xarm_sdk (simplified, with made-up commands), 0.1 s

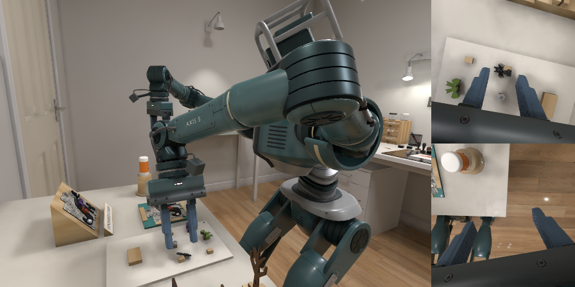R 424 -218 177, 0 0 -100, 33 -94 0, 80. L 441 204 42, -3 38 -92, 100 9 0, 38. Base. Camera 526 594 315, -35 -91 -20, -93 36 2
right.set_servo_cartesian([424.3, -218.0, 177.1, 180.0, 0.3, 19.4])
right.set_gripper_position(617)
left.set_servo_cartesian([441.4, 204.4, 41.7, 179.8, -22.3, 95.1])
left.set_gripper_position(297)
base.move(0.0, 0.0, 0.0)

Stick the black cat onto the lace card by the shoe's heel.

right.set_servo_cartesian([424.3, -217.9, 177.1, 180.0, 0.3, 19.4])
left.set_servo_cartesian([441.2, 210.9, 26.8, 179.7, -21.9, 94.4])
